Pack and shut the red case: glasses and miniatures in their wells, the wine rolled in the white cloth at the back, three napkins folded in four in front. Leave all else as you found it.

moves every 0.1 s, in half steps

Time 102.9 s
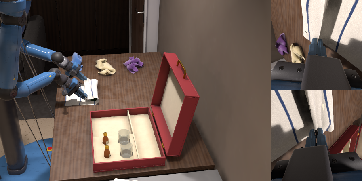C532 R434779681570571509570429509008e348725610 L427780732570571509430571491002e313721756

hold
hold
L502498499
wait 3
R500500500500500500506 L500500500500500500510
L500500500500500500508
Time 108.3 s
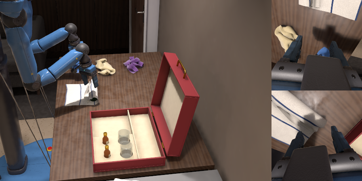C532 R443761684515599501580488441070e372729640 L418757751520598503403520488070e333728739

R514514520503534507497
R514514520503534507500
R514514520502534506500
R513514523504534505500
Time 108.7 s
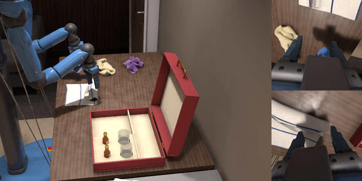C532 R446764689510599499562493422067e378728644 L418757750520598503403520488070e333728739

R513514523504536505500
R513514523503534507500
R513514523503534507500
R514514520502534506500
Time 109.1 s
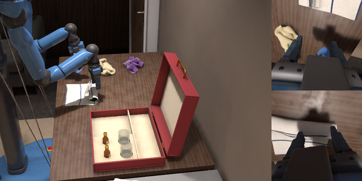C532 R449768694505600499539497408067e383727648 L418757750520598503403520488070e333728739

R512514521502534506500
R511518522502532506500
R509522518502530506500
R506526510503518503500
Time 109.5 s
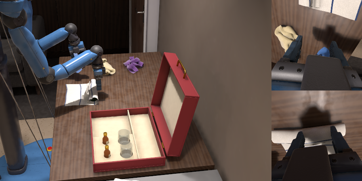C532 R451772699500600500515500401067e388725652 L418757751520598503403520488070e333728739

R501526504
R498518501
hold
hold
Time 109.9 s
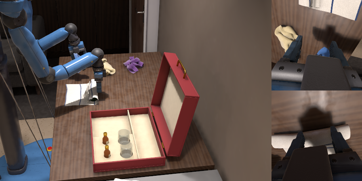C532 R452776699500600501512501401067e388725652 L418757750520598503403520488070e333728739

hold
hold
R497504499
R496508500
R489504498
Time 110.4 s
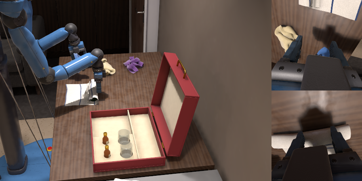C532 R451777699500600501512501401067e387725651 L418757751520598503403520488070e333728739

R480498497
R475494497
R475496497
R475498497500500500497
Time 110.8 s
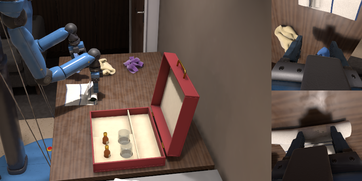C532 R446776698500600501512501401067e383727649 L418757751520598503403520488070e333728739

R475498497
R475500497
R475500497500500500496
R474500495498500501509
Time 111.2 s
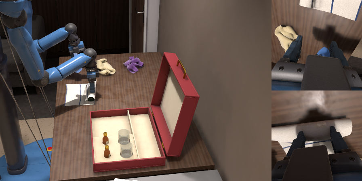C532 R441776698500600501513500401063e379728647 L418757751520598503403520488070e333728739

R475500497
R473500497
R473500497
R475500497
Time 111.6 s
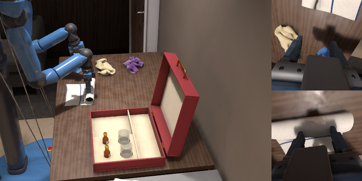C532 R435776697500600500513500401066e376729645 L418757751520598503403520488070e333728739

R475500497
R475500497
R475500497
R475500497
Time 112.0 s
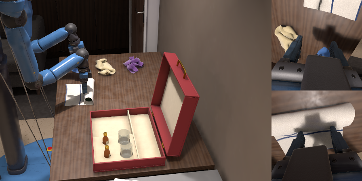C532 R430776696500600500512500401066e372729642 L418757751520598503403520488070e333728739

R476500499
R480502497
R487500499
hold
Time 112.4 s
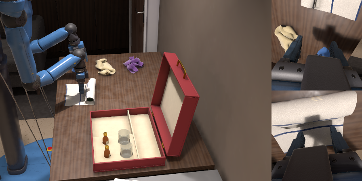C532 R426776696500600500512500401066e370729640 L418757750520598503403520488070e333728739

R497500499
hold
R500500500
hold
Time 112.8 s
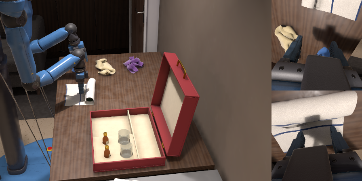C532 R425776696500600500513500401066e369730640 L418757751520598503403520488070e333728739

hold
hold
R509490501
R520480501
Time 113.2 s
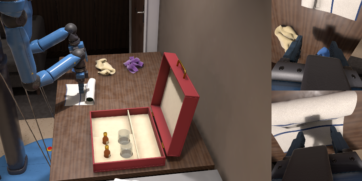C532 R426775696500600500513500401066e370729640 L418757750520598503403520488070e333728739

R534478504
R545484506
R552492508
R554498507
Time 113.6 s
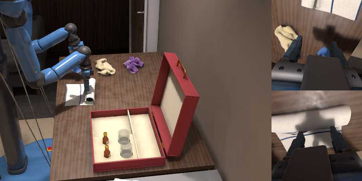C532 R435772697500600500513500401066e376728645 L418757750520598503403520488070e333728739

R552506506
R547514505
R534518504
R520518501
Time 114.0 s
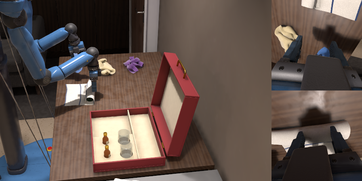C532 R445775698500600500513500401066e383727649 L418757751520598503403520488070e333728739

R507512502
hold
hold
hold
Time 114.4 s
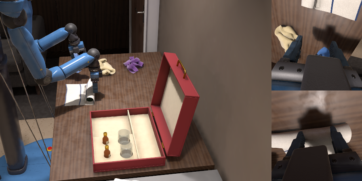C532 R446776698500600500513500401066e383727650 L418757750520598503403520488070e333728739

hold
hold
R500504500
R497508499
R493508498
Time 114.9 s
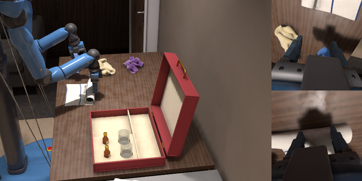C532 R446777698500600500513500401066e383727649 L418757751520598503403520488070e333728739

R489504498
R484502498
R480498497
R480496497
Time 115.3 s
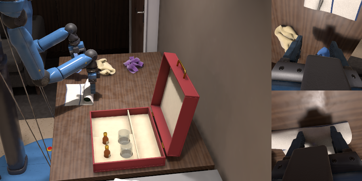C532 R442777698500600500513500401066e381727648 L418757750520598503403520488070e333728739

R480498497
R480500497
R480502497
R479504495
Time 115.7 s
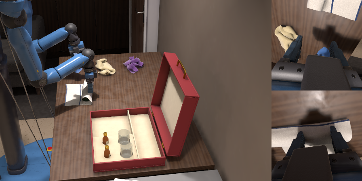C532 R438776698500600501512501401066e378728646 L418757750520598503403520488070e333728739

R479506495
R481508496
R488508496498500501500
R492510497
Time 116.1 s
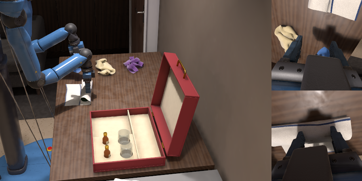C532 R435776697500600501512501401066e376729644 L418757750520598503403520488070e333728739

R497510497
hold
hold
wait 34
R494510496
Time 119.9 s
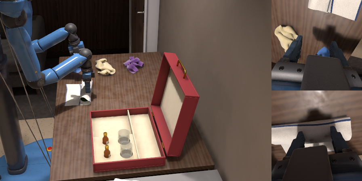C532 R435776697500600501512501401066e376729644 L418757751520598503403520488070e333728739

R487510494
R480510493
R476510494
R474510493
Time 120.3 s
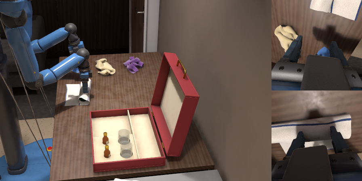C532 R430776697500600500512500401066e373729643 L418757751520598503403520488070e333728739

R472510494
R472510494
R474510493
R474510493
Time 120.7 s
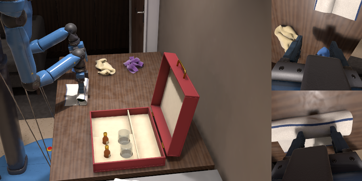C532 R425776696501600500512500401066e370729640 L418757751520598503403520488070e333728739

R474510495
R481510495
R488510496
R492510497
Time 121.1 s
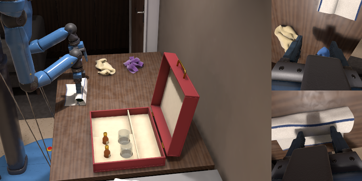C532 R421776696501600500512500401066e367730638 L418757751520598503403520488070e333728739

hold
hold
hold
R495510498
R490508495
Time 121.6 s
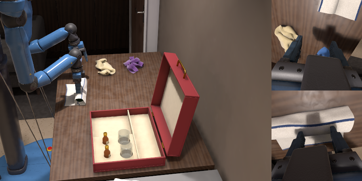C532 R420776695501600500512500401066e367730637 L418757751520598503403520488070e333728739

R485508495
R483508496
R481508496
R481508496
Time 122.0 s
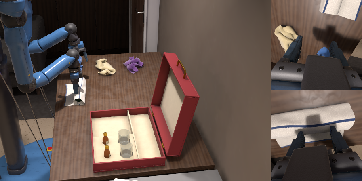C532 R417776695501600500512500401066e365730635 L418757751520598503403520488070e333728739

R485508495
R490508495
R495506498
hold
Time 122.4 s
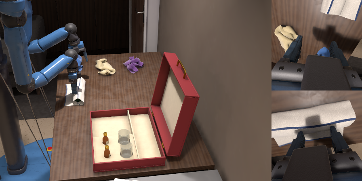C532 R415776695501600500512500401066e364730634 L418757751520598503403520488070e333728739

hold
hold
R502494499
R506484500
R523478504
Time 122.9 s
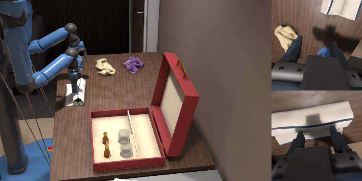C532 R415774694500600500512500401066e364730634 L418757750520598503403520488070e333728739

R538482504
R545494506
R545506506
R534514504
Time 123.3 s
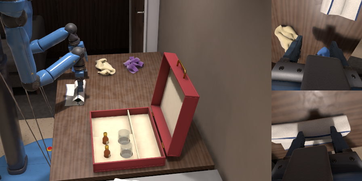C532 R425773696500600500512500401066e369730640 L418757751520598503403520488070e333728739

R520516503
R509510501
hold
hold
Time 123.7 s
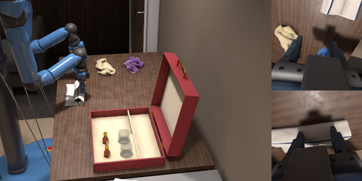C532 R427775696500600500512500401066e371729641 L418757750520598503403520488070e333728739

hold
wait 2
R498506501
R496510500
R489508498
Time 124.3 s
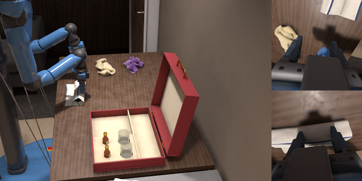C532 R427776696500600500512500401066e370729640 L418757751520598503403520488070e333728739

R482502498
R477500496
R474500495
R473502496
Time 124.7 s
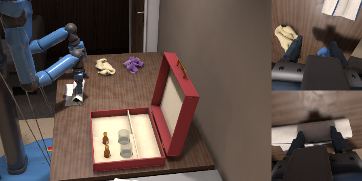C532 R422776695500600501512501401066e368730638 L418757750520598503403520488070e333728739

R473502496
R473502496
R474504495
R474504495
